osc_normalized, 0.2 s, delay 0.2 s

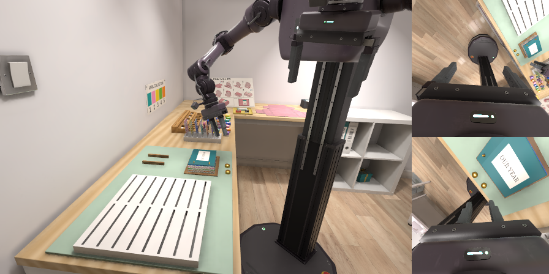R 247 -271 154, -11 42 -90, 11 -90 -43, 38. L 398 161 422, -15 -10 -98, -1 -99 10, 110. Base. Camera 839 348 465, -59 -72 -36, -78 63 3

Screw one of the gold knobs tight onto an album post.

[0.000, 0.095, -0.166, -0.206, -0.105, 0.182, 0.30, 0.002, 0.001, -0.004, 0.000, 0.000, 0.000, -1.00, 0.000, 0.000, 0.000]
